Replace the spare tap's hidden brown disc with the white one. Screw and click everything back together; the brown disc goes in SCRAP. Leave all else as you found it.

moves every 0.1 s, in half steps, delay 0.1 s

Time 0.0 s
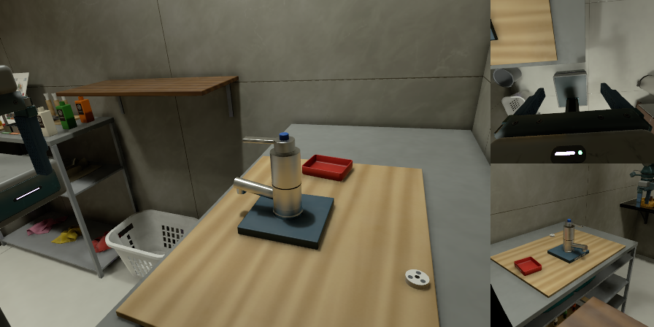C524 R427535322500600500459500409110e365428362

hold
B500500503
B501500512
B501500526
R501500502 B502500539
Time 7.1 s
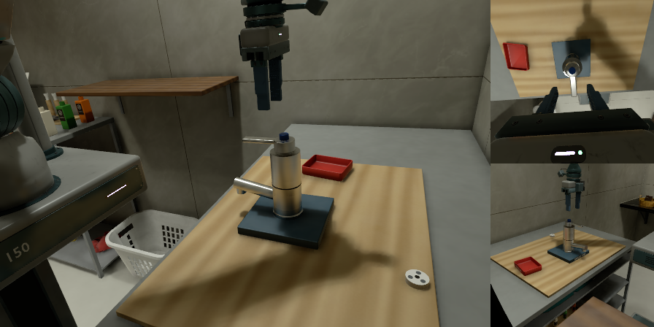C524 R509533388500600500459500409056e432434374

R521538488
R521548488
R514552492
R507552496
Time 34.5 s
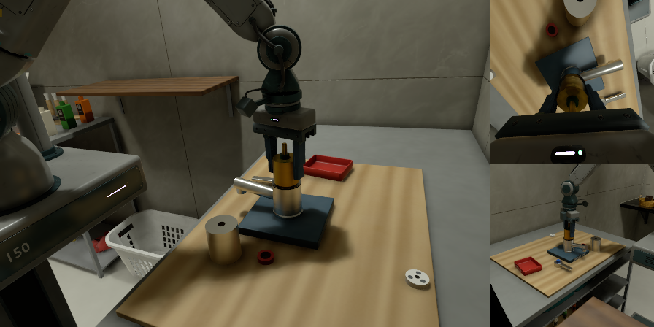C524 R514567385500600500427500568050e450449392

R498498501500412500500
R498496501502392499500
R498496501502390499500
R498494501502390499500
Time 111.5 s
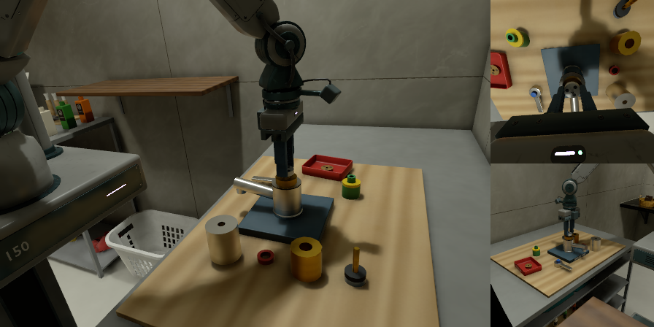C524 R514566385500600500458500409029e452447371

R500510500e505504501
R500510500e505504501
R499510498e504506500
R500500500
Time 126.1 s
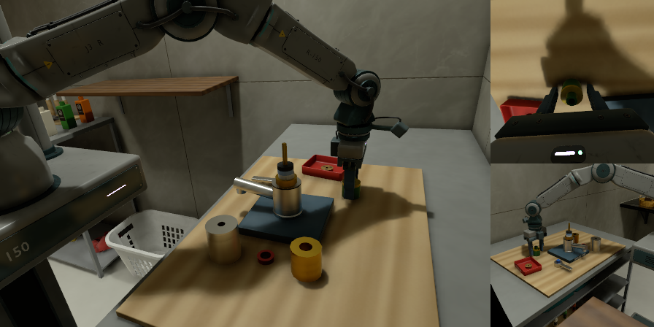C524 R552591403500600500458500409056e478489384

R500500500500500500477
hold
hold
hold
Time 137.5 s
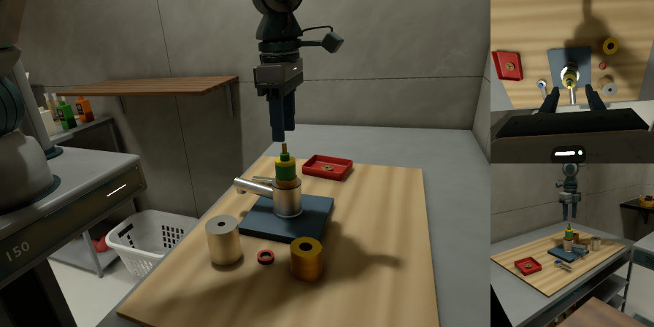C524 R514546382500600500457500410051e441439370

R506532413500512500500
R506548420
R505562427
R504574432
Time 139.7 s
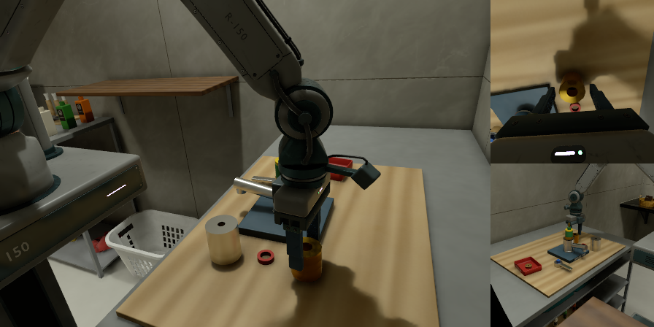C524 R516585347500600500450500414067e460458354

R499524498
R500516500
R500508500
hold
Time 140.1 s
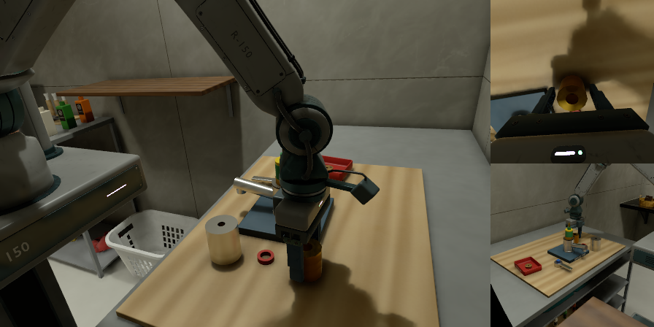C524 R516589347500600500450500414067e463461353

hold
R500500500500500500460
R500500500500500500460
R500500500500500500460
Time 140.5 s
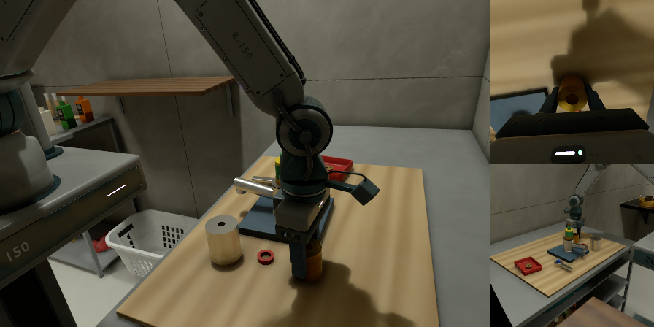C524 R516590347500600500450500414049e463462353

R500500500500500500490
R500500500500500500490
R500500500500500500490
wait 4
R500484500
R500464500
R499440498
R498422501500496500500
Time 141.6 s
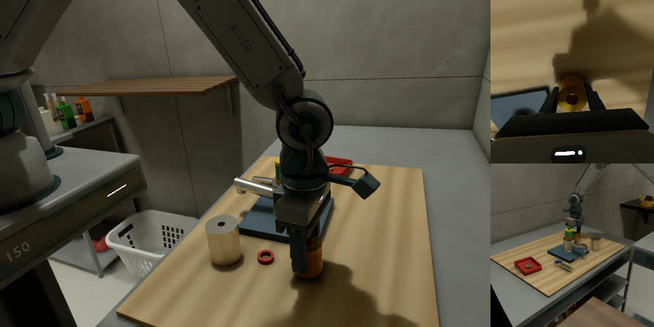C524 R517588347500600500450500414049e461460354

R499416505500482500500
R498418513500462500500
R498430524500430500500
R498440532502404499500
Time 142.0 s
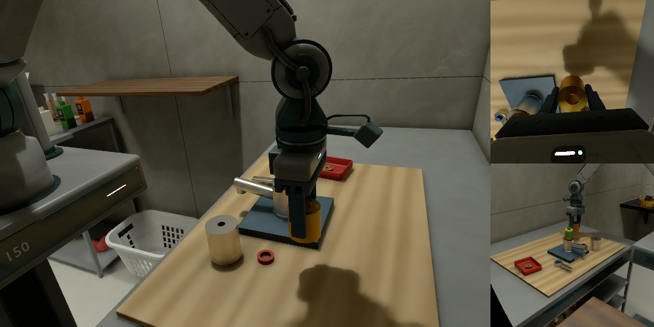C524 R516569348500600500463500407049e453450354

R499448533500392500500
R497450534500390500500
R498450536500390500500
R498450536500390500500
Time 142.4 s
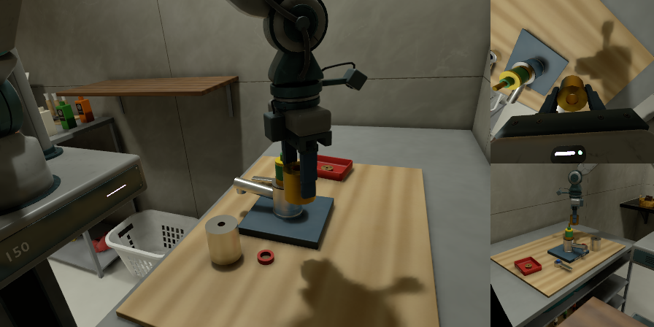C524 R516557355500600500538500407049e446445351

R498450536500390500500
R497454539502390499500
R497460541502390499500e488498479
R497468546500390500500
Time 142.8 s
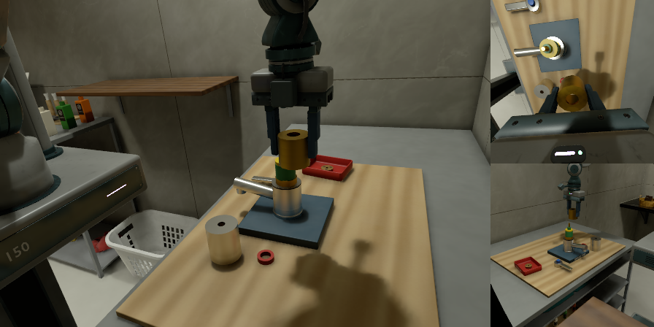C524 R515548363500600500590500456049e442443348

R497480550500390500500
R496488556502392499500
R495492559502392499500
R496496556501396497500
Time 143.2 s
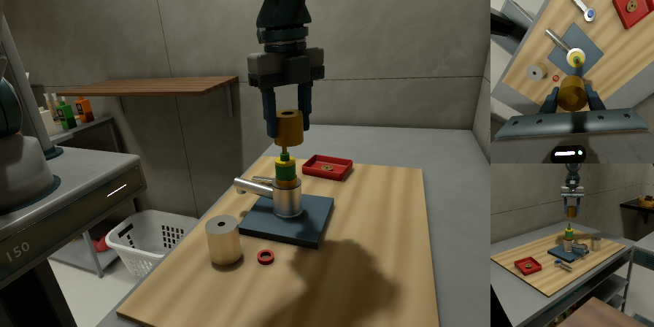C524 R515542373500600500593500537049e442444345

R499506545502416499500
R498516532500440500500
R499530517500468500500
R498540508
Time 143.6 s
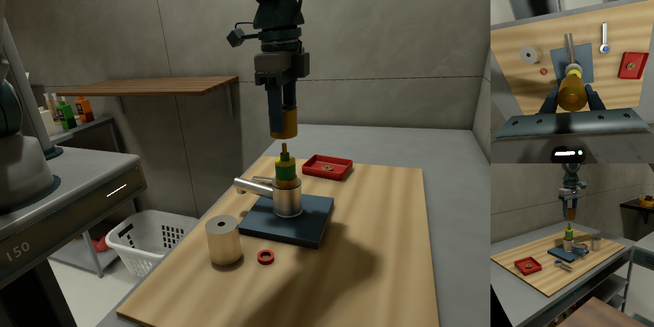C524 R514543384500600500544500590049e446447343

R498540501
R500530500
R500516500
hold
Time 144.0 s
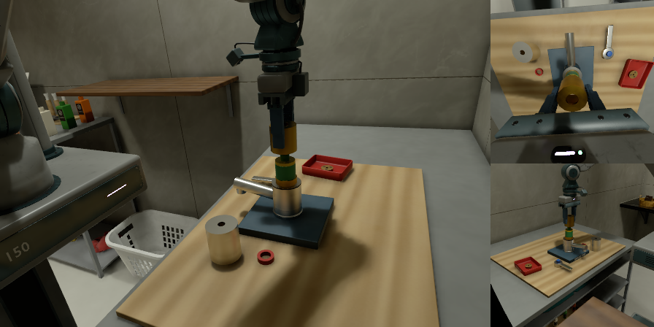C524 R514551385500600500540500592049e449451343

hold
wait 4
R500500500
R500502500
R500504500
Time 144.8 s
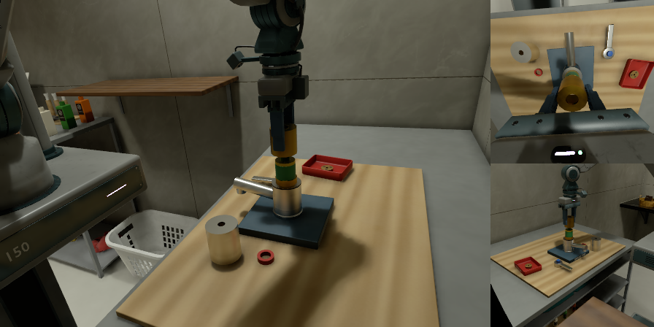C524 R514552385500600500540500592049e450451343

R500506500
R500510500
R500512500
R499510498
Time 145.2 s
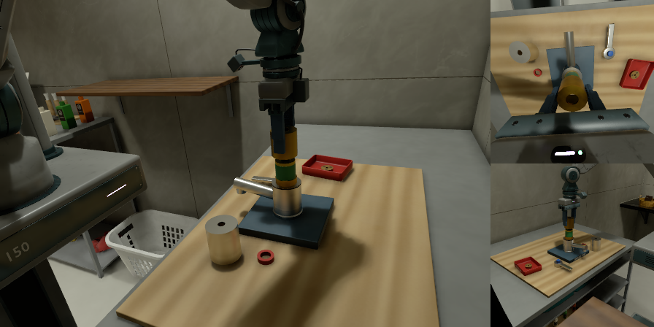C524 R514554385500600500540500592049e450452343

R497510499
R498510501
R500510500
R500510500
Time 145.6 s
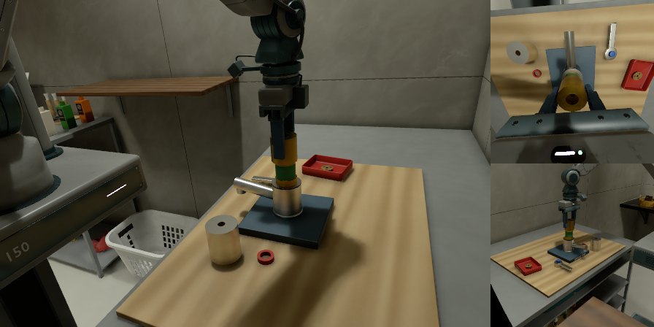C524 R514556385500600500540500592049e451453343

R500510500
R500510500
R500510500
R500510500
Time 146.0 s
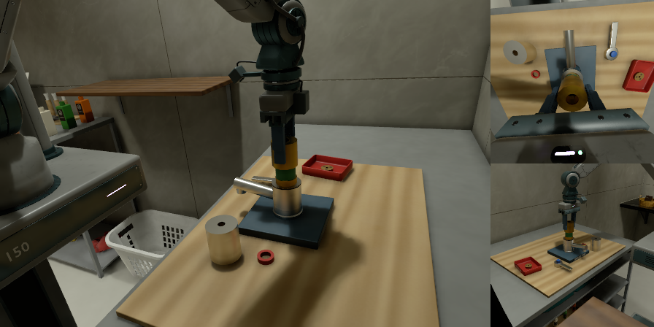C524 R514558385500600500540500592049e452454343

R500510500
R500510500
R499510498
R499510498
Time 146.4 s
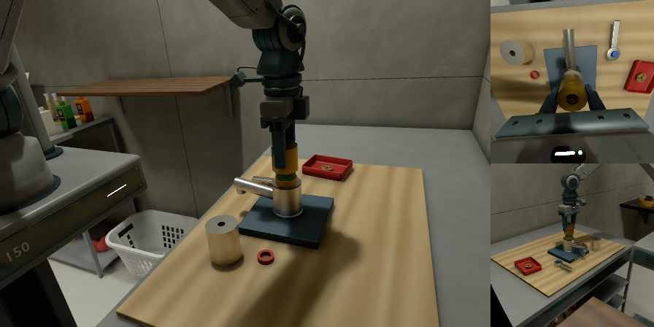C524 R514561385500600500540500592049e454455343

R500510500
R500510500
R500508500
R500508500
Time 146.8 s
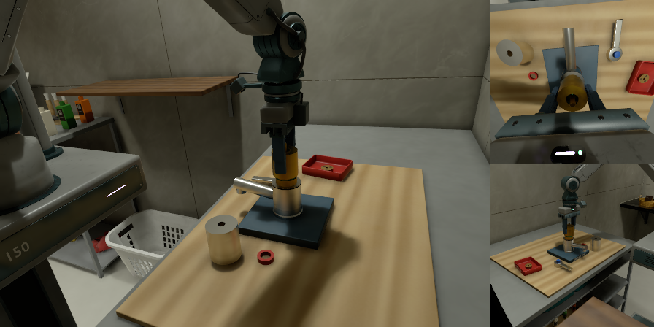C524 R514564385500600500540500592049e455456343

R500510500
R500512500
R498510501
R500498500
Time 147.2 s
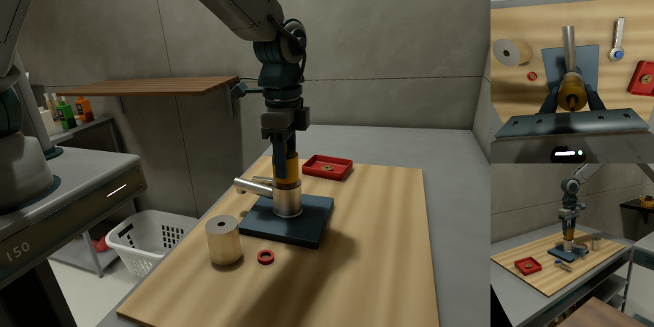C524 R514566385500600500540500591050e456457344

hold
R498498501
hold
hold
hold
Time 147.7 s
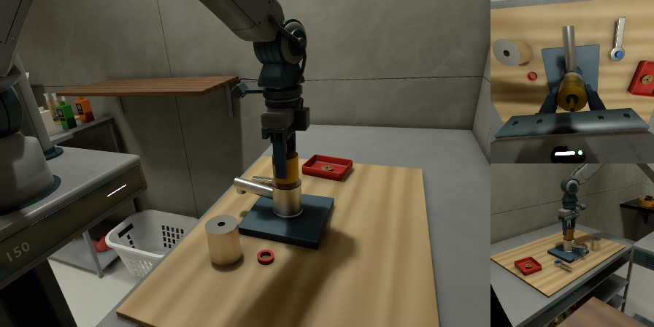C524 R514566385500600500540500592049e456457344

R498498501502544499500
R498500501502588499500
R498500501500606500500
R498500501501608502500
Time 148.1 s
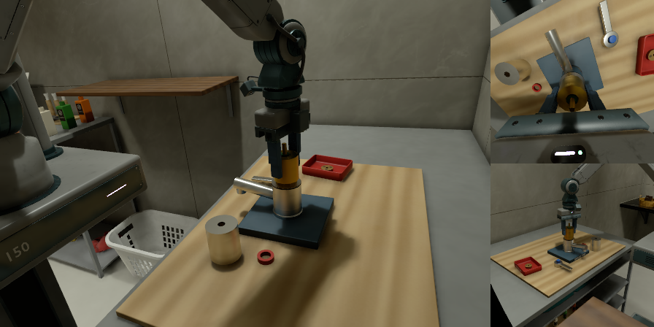C524 R514566385500600500574500567049e455455347

R498500501501608502500
R498500501500608500500
R498502501501608502500
R498502501501608502500
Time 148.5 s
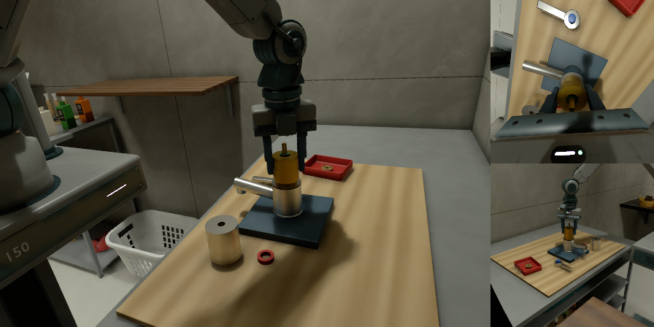C524 R514566385500600500600500493049e454451355

R498502501501606502500
R498502501501606502500
R498502501501608502500
R500502500501608502500
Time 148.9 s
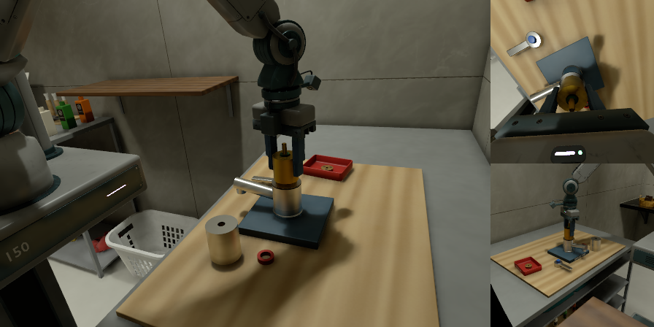C524 R514566385501600500572499430049e452448364

R500502500501606502500
R500502500501606502500
R500502500501608502500
R500502500501608502500
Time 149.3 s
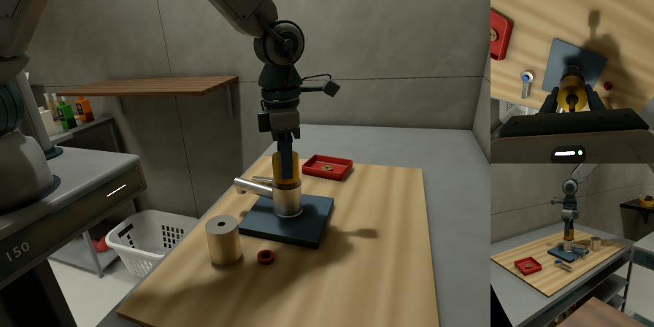C524 R514566385501600500489500401049e451447372

R500502500501606502500
R500502500503606501500
R500502500503608501500
R500502500503608501500
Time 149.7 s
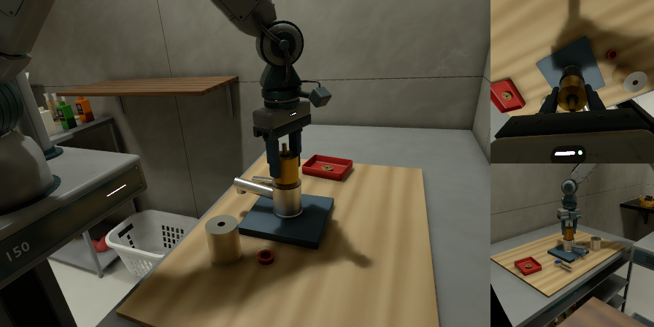C524 R514566385501600499421500439049e450447380

R500502500503606501500
R500502500503606501500
R499504498501606502500
R499504498501606502500
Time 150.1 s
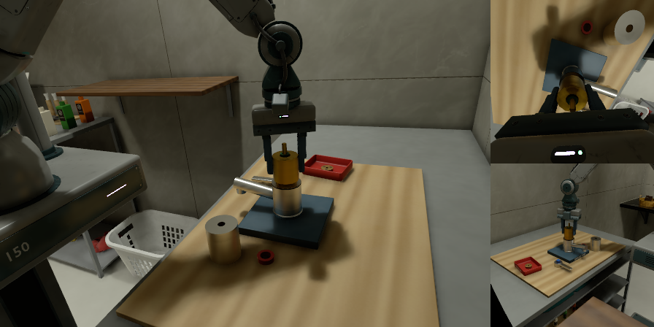C524 R514566386500600500400500505049e450447388

R499504498501608502500
R497504499501600502500
R497502499501562502500
R497502499500522500500
